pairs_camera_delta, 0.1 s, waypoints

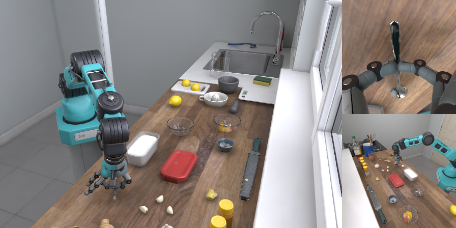R -181 238 930, -10 85 52, -98 0 -19, 0, tips 0 -9 107, 19 83 111, 0 5 108, -19 80 113. Camera 674, -1 -88 -47

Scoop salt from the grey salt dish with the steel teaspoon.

position x=+0 y=-24 z=-13 rotation rx=+0.0 ry=-0.4 rz=-0.2 thumb thumb_x=+0 thumb_y=+2 thumb_z=+0 index index_x=+0 index_y=+0 index_z=+0 middle middle_x=+0 middle_y=-4 middle_z=-2 ring ring_x=+0 ring_y=-1 ring_z=+0
